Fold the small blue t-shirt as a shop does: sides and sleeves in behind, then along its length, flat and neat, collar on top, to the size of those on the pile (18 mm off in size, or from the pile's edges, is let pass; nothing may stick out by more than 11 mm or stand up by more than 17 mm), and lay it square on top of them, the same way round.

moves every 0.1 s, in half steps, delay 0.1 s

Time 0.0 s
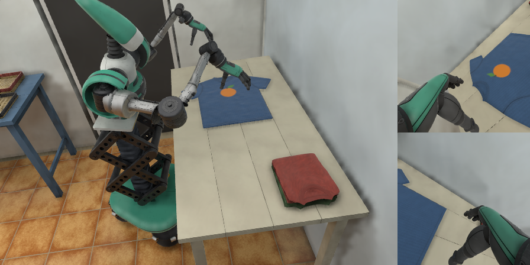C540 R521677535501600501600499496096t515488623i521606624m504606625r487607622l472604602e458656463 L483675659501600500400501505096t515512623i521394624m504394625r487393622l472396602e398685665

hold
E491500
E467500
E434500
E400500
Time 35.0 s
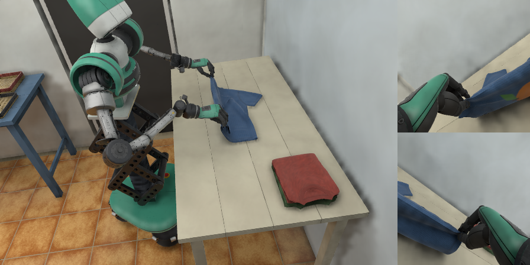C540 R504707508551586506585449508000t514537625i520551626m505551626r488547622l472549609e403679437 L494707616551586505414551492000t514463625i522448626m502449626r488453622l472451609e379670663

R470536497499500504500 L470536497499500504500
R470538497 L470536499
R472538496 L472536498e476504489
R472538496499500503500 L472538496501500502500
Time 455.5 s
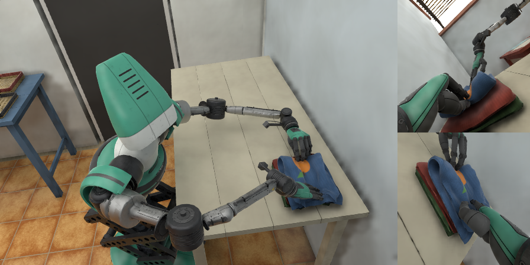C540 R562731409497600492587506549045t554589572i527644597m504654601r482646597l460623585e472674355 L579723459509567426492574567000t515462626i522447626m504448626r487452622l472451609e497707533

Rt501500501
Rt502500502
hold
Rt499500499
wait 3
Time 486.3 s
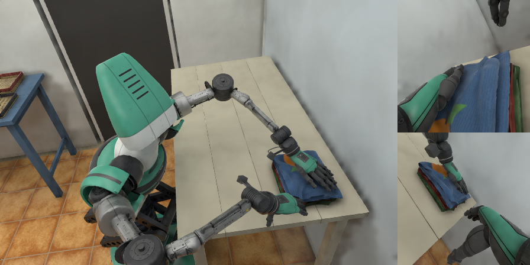C540 R547717388511599500588491546096t519490624i521606624m504606625r487607622l471603603e450669331 L582737436515598485430521568030t555396574i527357597m504346602r482355597l460378585e507671523

R504498507501498502500t497514501i500488501m500488500r500488500l501493504 L500502500
R508496514t499513500i500486501m500488500r500488500l500491504 L500504500
R514494519501496502500t500511500i500489500m500488500r500488500l500489503 L500504500i499500500
R517492525501496502500t500511500i500489500m500488500r500488500l500490502 L500504500
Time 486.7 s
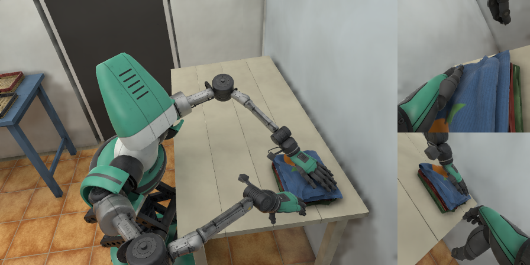C540 R548717390510600500588491547072t515505625i521591626m504593625r487593622l472592608e451669332 L582737436515598485430521568030t555396574i527357597m504346602r482355597l460378585e507672523

R518494529501494502500t500513500i500489500m500488500r500488500l500489500
R520496532t500512500i500489500m500488500r500488500l500489500 L498502501
R520496532501494502500t500509500i500488500m500488500r500488500l500489500
R520494532501494502500t500509500i500488500m500488500r500488500l500494500e526492527
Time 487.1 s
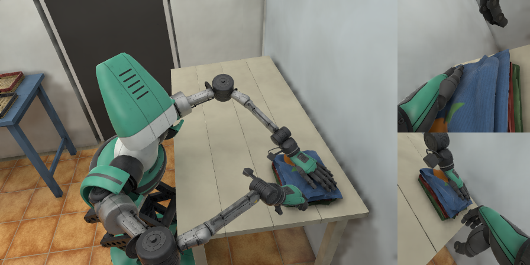C540 R552716396508600501586492550043t515519625i521577626m504578625r487577622l473577609e456669336 L582738436515598485430521568030t555396574i527356596m504346602r482355597l460378585e507672523

R520496532501494502500t500502499i500498499m500499499r500494500l500497500
R520496532501496502500t501513497i500493498m500497499r500495500l500496500
R520498532501494502500t500502500i500497500m500496500r500498500 L500500500
R520498532501494502500t500505499i500496500m500497500 Lm500501500
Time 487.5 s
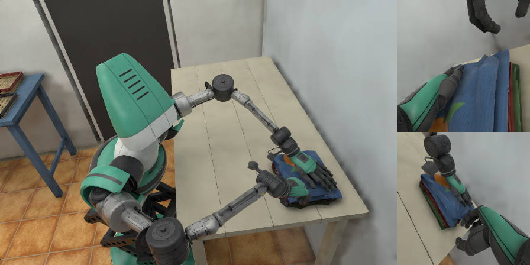C540 R556715403506600502584494553025t516529623i521568624m504571625r487568622l472571609e462668342 L582738436515598485430521568030t555396574i527356596m504346602r482355597l460378585e507672523

R518498533501494502500t499496501i500502501
R518498533t500501500i500499500m500499500
R517498532500496500500t501511497i500494498m500496499 Li500501501
R511500522500496500500t500499500i500499500m500501500
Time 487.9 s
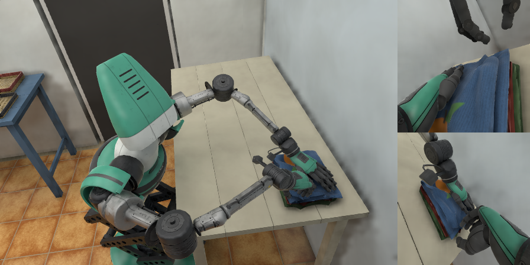C540 R560715410505600503582494556023t515529624i521567625m504568625r487567622l472569609e467670348 L582738436515598485430521568030t555396574i527356596m504347602r482355597l460378585e507672523

Rt500506499i500496500m500499500
Rt499493502i500503501m500500501
Lm500499500
R500498500
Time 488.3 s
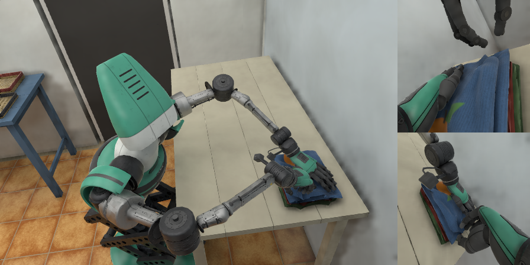C540 R561715412505600503581494558019t515531623i521564625m504566625r487567622l472569609e469670351 L582738436515598485430521568030t555396574i527357597m504347602r482355597l460378585e507672523

Lm500500501
Li501500501m500501501
R500498500 Lm500501500
Lm500501500
